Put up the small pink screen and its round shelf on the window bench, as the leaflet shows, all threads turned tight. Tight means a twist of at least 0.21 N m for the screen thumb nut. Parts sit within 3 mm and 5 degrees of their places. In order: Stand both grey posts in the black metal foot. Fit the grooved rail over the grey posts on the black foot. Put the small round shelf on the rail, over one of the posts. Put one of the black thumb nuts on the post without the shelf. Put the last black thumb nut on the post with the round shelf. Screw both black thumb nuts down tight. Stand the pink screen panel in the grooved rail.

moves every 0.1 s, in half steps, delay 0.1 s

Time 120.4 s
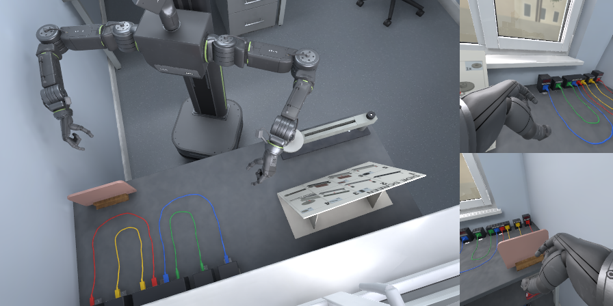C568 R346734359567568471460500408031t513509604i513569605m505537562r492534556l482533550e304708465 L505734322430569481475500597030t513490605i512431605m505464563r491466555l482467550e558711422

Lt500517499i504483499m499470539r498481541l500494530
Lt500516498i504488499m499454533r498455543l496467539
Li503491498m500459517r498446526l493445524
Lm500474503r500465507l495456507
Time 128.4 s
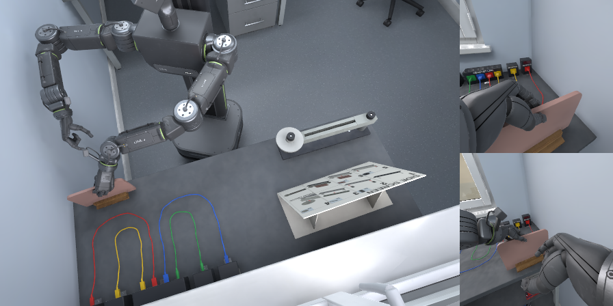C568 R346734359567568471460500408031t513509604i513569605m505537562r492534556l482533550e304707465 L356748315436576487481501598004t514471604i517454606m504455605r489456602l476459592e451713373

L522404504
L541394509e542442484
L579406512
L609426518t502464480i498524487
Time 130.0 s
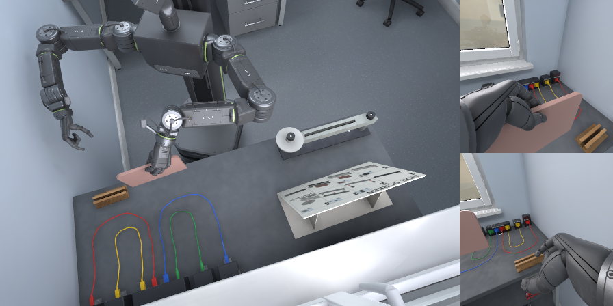C568 R346734359567568471460500408031t513509604i513569605m505537562r492534556l482533550e304708465 L421715325436575487480501598004t514471604i518454606m504455605r490457602l477459592e517698374

L650460525e612508580
L648460525e603510585
L648460525e594512589
L644462524i498525486e585512591
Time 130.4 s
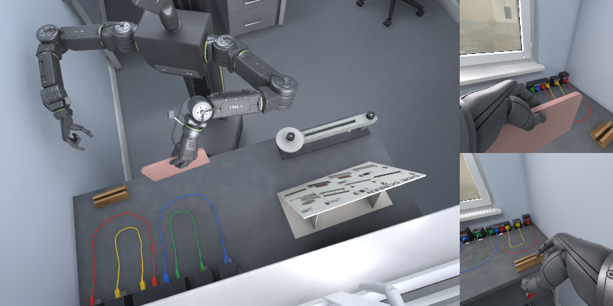C568 R346734359567568471460500408031t513509604i513569605m505537562r492534556l482533550e304708465 L444709329436575487481501598004t514471604i518454606m502455605r490457602l477459592e535699386

L632464523
L612470519
L577478514
Lt500465481
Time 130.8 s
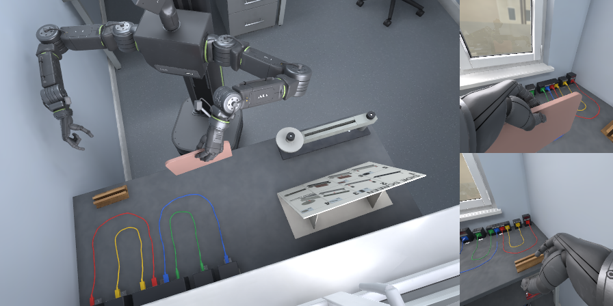C568 R346734359567568471460500408031t513509604i513569605m505537562r492534556l482533550e304708465 L464704332436575487481501598004t514471604i517454606m502455605r490457602l477459592e547701399

hold
hold
hold
hold
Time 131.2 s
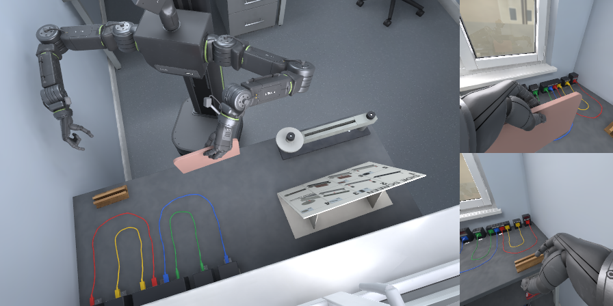C568 R346734359567568471460500408031t513509604i513569605m505537562r492534556l482533550e304708465 L469702333436576487481500598004t513471604i517454606m502455605r490457602l477459592e549701403

hold
B499505507
B497515521
B494526536
B491536549
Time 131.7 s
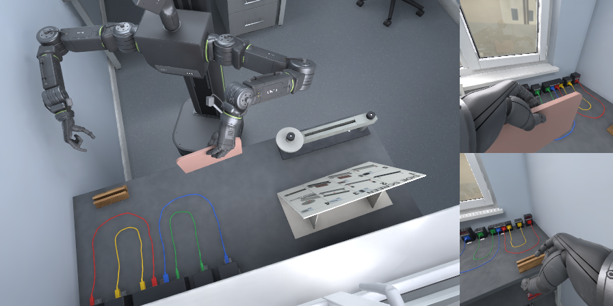C568 R350734356568568473463501407031t513509604i513569605m505537562r492534556l482533550e307708462 L474702334437576485478501598004t513471604i517454606m502455605r490457602l477459592e553701405

Li498526485m502508496r500503499 B489543560
B488549568
B486552572
Lt500465481m500507497 B486552573
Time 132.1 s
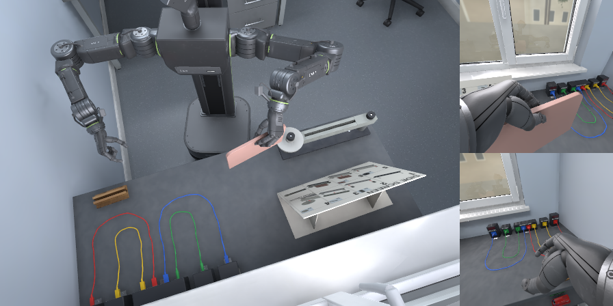C568 R391734344572568485479500402031t513509604i513569605m505537562r492534556l482533550e329708441 L517702343439576475462500592004t513471605i518455606m504455605r489456602l476459592e581701427

B486551572
B487548568
B489542559
B492534548
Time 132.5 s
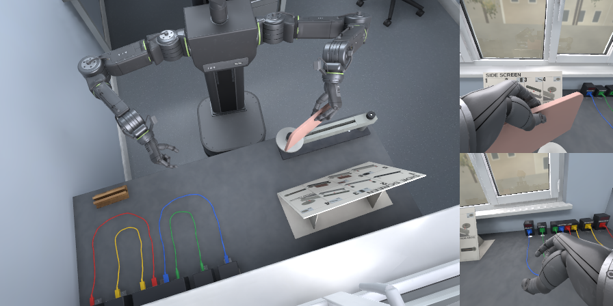C568 R441734339573568500500500400031t513509604i513569605m505537562r492534556l482533550e360708421 L565702365446575463443500582004t513471605i518455606m504455605r489456602l476459592e610701460

B494525535
B496515521
hold
hold
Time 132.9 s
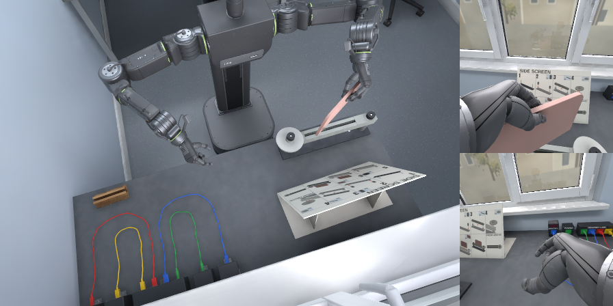C568 R468734341572568508511500401031t513509604i513569605m505537562r492534556l482533550e378708413 L588702380450575457434500576004t513471605i518455606m504455605r489456602l476459592e621701480

hold
hold
hold
hold
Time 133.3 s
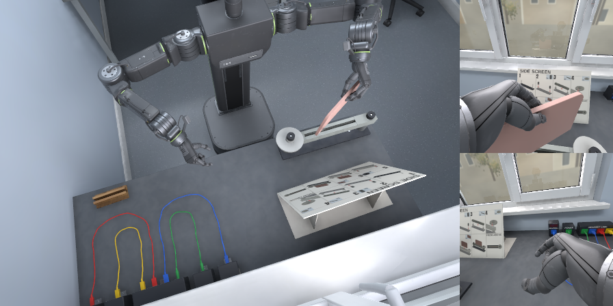C568 R467734341573568509511501401031t513509604i513569605m505537562r492534556l482533550e378708413 L587702380451576457434500575004t513471605i518455606m504455605r489456602l476459592e621701480

hold
hold
L499506506495508495500
L500514510490518490500
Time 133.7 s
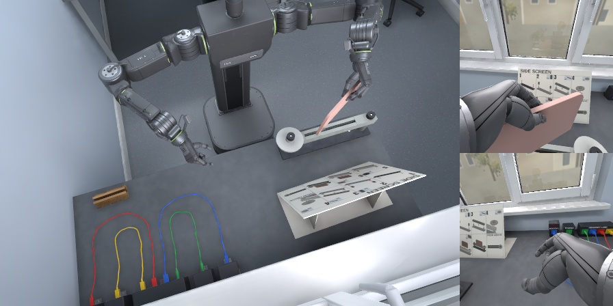C568 R467734341573568508511500401031t513509604i513569605m505537562r492534556l482533550e378708413 L587702380451576457434500575004t513471605i518455606m504455605r489456602l476459592e621701480

L503522515486526487500
L502526519483532484500
L502530519481534482500
L502530519479536481500
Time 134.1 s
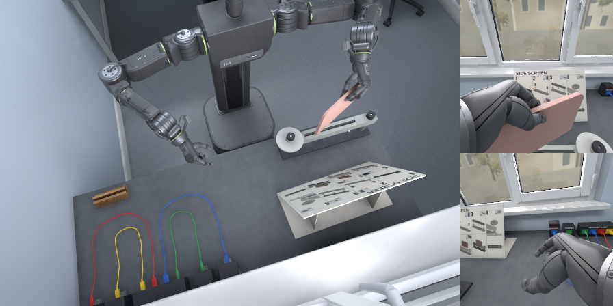C568 R467734341573568508511500401031t513509604i513569605m505537562r492534556l482533550e378708413 L587705381450576458444509582004t513471605i518455606m504455605r489456602l476459592e622704485

L502532519480536479500
L502532519482538480500
L500532518482536480500
L500530518481536482500
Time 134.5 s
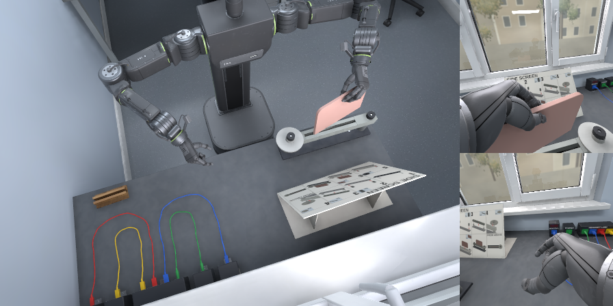C568 R467734341573568508511500401031t513509604i513569605m505537562r492534556l482533550e378708413 L588710384450577459460521589004t513471605i518455606m504455605r489456602l476459592e621707492

L503528517481532484500
L503522515484528487500t499465482i497527485m500507496r501504498
L502514511490518490500
hold
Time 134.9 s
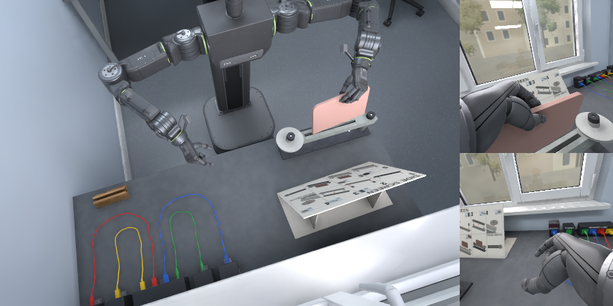C568 R467734341573568508511500401031t513509604i513569605m505537562r492534556l482533550e378708413 L588715386450578461482534592004t513471605i518455606m503455605r489457602l476459592e621708496

L499502504
hold
hold
hold
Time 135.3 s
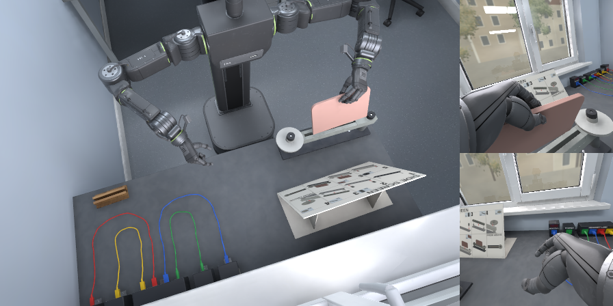C568 R467734341573568508511500401031t513509604i513569605m505537562r492534556l482533550e378708413 L588717387451578462486536592004t512472605i518456606m503456605r489457602l476459592e621708497

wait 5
L498498502
hold
hold
hold
L501500496507500504500
L502500492515500507500
L502500492
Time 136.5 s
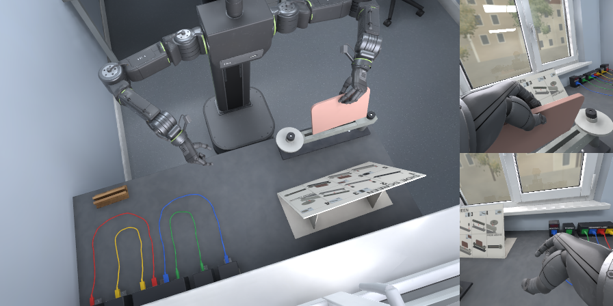C568 R467734341573568508511500401031t513509604i513569605m505537562r492534556l482533550e378708413 L588717387450579463486535593004t512472605i518456606m503456605r489457602l476459592e621708496

hold
hold
hold
hold
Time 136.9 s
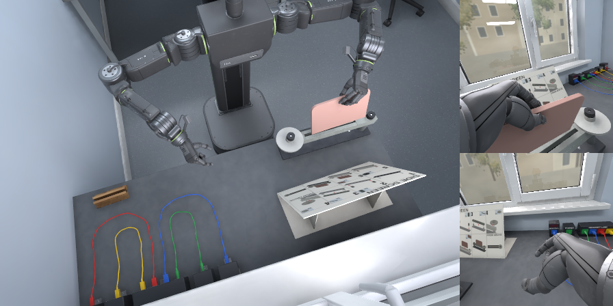C568 R467734341573568508511500401031t513509604i513569605m505537562r492534556l482533550e378708413 L588717386448579467485530594004t512472605i518456606m503456605r489457602l476459592e621708494

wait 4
L502502500502498500500
L502506500504498501500t501464480i498525484m501505497r501503499
L502512500
L500516502
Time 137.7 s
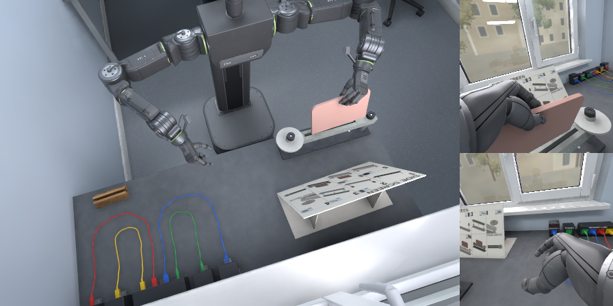C568 R467734341573568508511500401031t513509604i513569605m505537562r492534556l482533550e378708413 L588717385448579467485529595004t512472605i518456606m503456605r489457602l476459592e621708493

L500516502
L499514504t500465481i498526484
L498512508
L498508512502500500500
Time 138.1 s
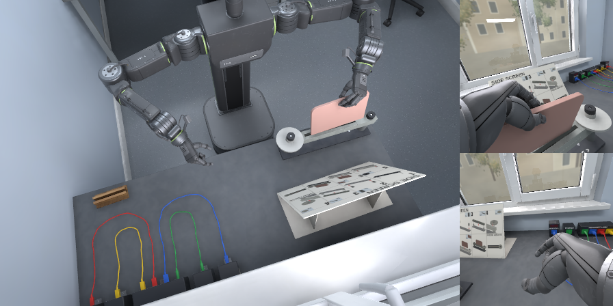C568 R467734341573568508511500401031t513509604i513569605m505537562r492534556l482533550e378708413 L588720385448579468484528595004t512472605i517455605m504455605r490456602l476459592e621708494

L496504511504500503500
L494502509509498504500
L495500495515498505500
L496498481521498506500
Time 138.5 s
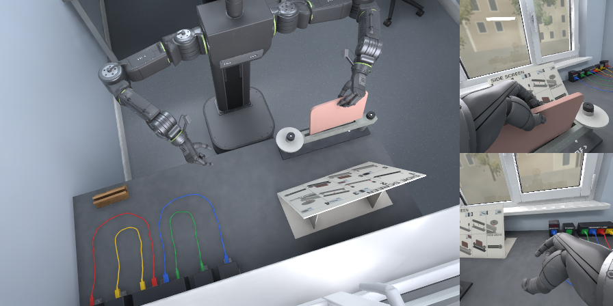C568 R467734341573568508511500401031t513509604i513569605m505537562r492534556l482533550e378708413 L588722387448579469484527595004t512472605i518455605m504455605r490456602l476458592e621708495

L493498466525498507500
L491498457527498508500
L487500454527496508500
L484500458523496507500
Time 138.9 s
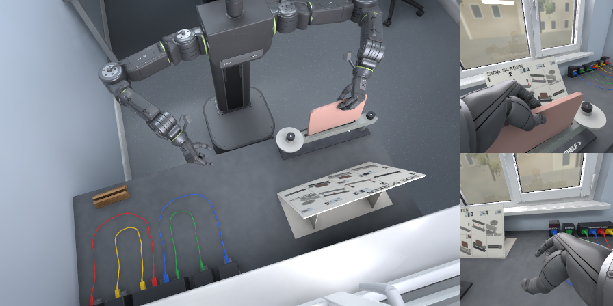C568 R467734341573568508511500401031t513509604i513569605m505537562r492534556l482533550e378708413 L587722383445580479482513597004t512472605i518456605m504455605r490456602l476458592e622708487

L485502466517498508500t501465482m500505498r500504498
L488504477511498508500
L493502486
hold
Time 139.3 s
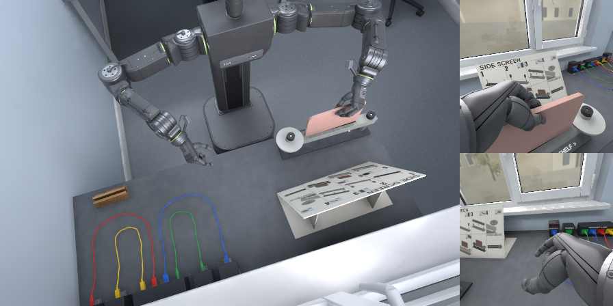C568 R467734341573568508511500401031t513509604i513569605m505537562r492534556l482533550e378708413 L585722377442580486480503598004t512472605i518456605m503455605r489456602l476458592e622707477

L498500500500500502500
hold
hold
hold
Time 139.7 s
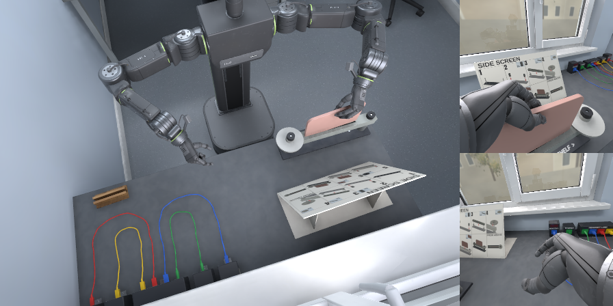C568 R467734341573568508511500401031t513509604i513569605m505537562r492534556l482533550e378708413 L585723376440579487480501598004t512472605i518456605m503455605r489457602l476459592e622707476

L498498502
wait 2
L500500502500500502500
L504504503497500505500
L507508506496500507500
L509510506496500509500
L511510506496500509500
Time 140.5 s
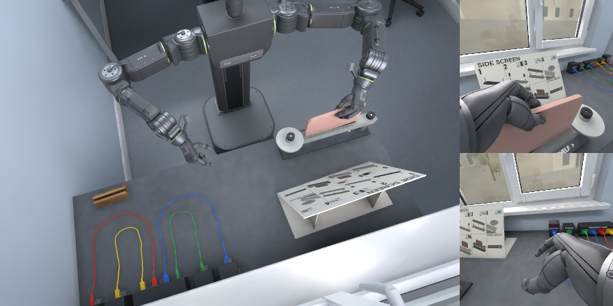C568 R467734341573568508511500401031t513509604i513569605m505537562r492534556l482533550e378708413 L585723376439578487480501598004t512472605i518456605m503455605r489457602l476459592e622707477

L511510504496500509500
L509510504
L507510504
L507512504
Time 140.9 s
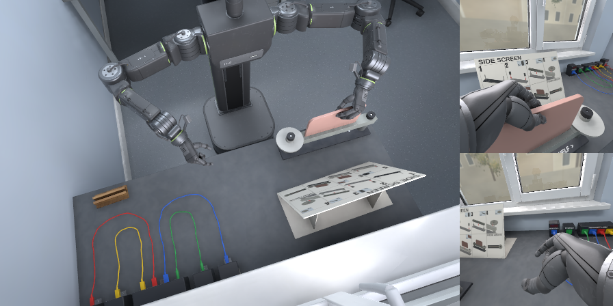C568 R467734341573568508511500401031t513509604i513569605m505537562r492534556l482533550e378708413 L587725377435575486480502598004t512472605i518456605m503455605r489457602l476459592e622708479

L505510503
L503508505
hold
hold
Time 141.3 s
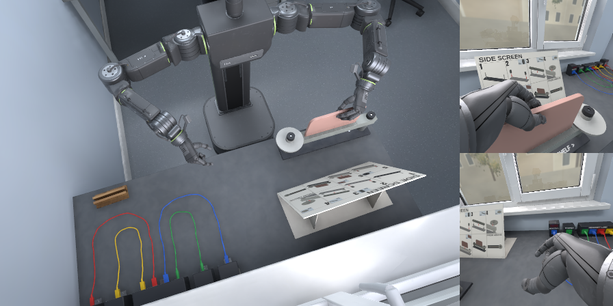C568 R467734341573568508511500401031t513509604i513569605m505537562r492534556l482533550e378708413 L588727377435574485480502598004t512472605i518456605m503455605r489457602l476458592e622709480

L500498502
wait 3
L500498502t500481493i499514494m500502499r500502499l500501500
Lt500501500i500501500m500501500r500501500l500501500
Li500499500m500499500r500499500l500499500
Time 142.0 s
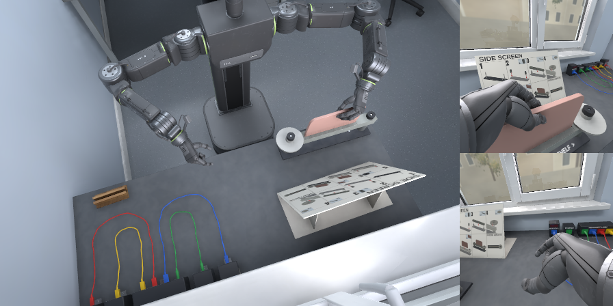C568 R467734341573568508511500401031t513509604i513569605m505537562r492534556l482533550e378708413 L588727377435574485480502598005t512472605i517456605m503455605r489457602l476458592e622709480

Lt500501500i500499500m500498500r500498500
Lt500501500i500498500m500497500r500497500l500496500
Li500497500m500497500r500497500l500496500
Lt500506499i500490499m500491500r500490500l500488500
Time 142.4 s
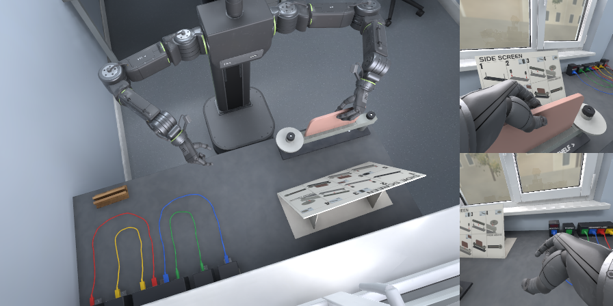C568 R467734341573568508511500401031t513509604i513569605m505537562r492534556l482533550e378708413 L588727377435574485480502598010t513475605i517453606m503453605r489455602l476457592e622709480

Lt500510499i500486499m500488500r500486500l500482500
Lt500512500i500484500m500485500r500482500l500483500
Lt500507500m500489500r501488500l500490500
Ll501493499
